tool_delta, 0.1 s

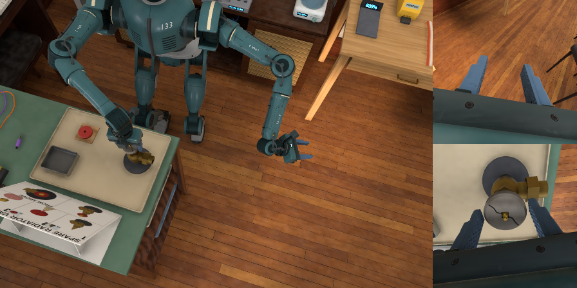R -286 1164 500, -1 100 -1, 99 1 -16, 66. L 412 1266 536, 89 44 13, 14 0 -99, 50. Base. Camera 2121, 3 91 40, 100 -3 0

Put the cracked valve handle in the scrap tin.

R500500500500500500482 B500500500
